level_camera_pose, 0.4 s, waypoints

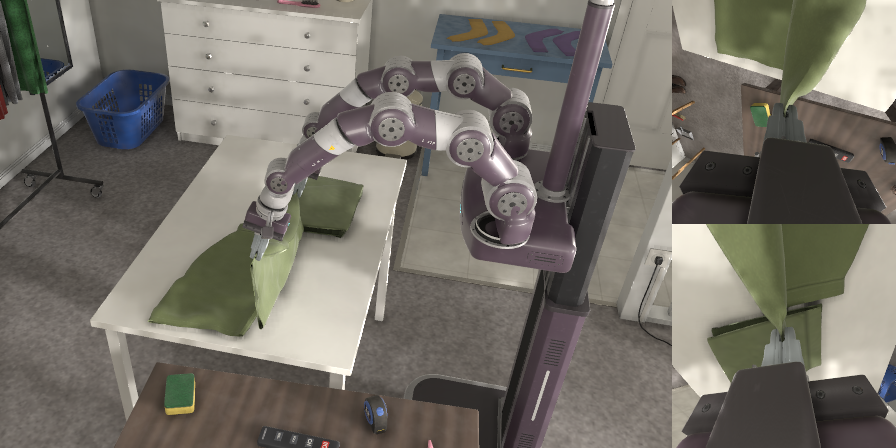R -75 1090 1656, -21 98 4, -96 -22 19, 4. L -151 994 1242, -26 96 1, 95 26 -19, 4. Base. Camera 1264, 2 59 81, 100 -3 0
R481773664479598504404478519004 L462749560474596501595526481004 B500500500

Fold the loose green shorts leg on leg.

R481772664479598504404479519002 L462748560473596501594527481000
